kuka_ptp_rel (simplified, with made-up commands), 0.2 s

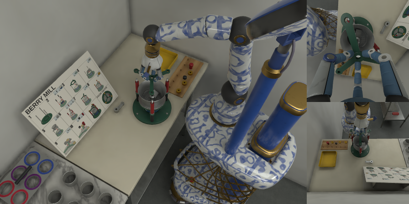R joints -55 4 -29 110 2 67 29, 388 166 248, 1 0 -100, 100 -6 1, 25, tips 0 -20 146, 17 10 146, -19 11 146. Torso joints 557. Base. Camera -158 788 1222, 38 -44 -82, -75 -66 1

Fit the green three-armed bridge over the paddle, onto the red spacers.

PTP_REL {A1 0.02, A2 -0.13, A3 0.27, A4 2.10, A5 -0.05, A6 -2.07, A7 0.20}
GRIP(9.7)
SET_index({index_x 0.7, index_y -1.2, index_z 0.9})
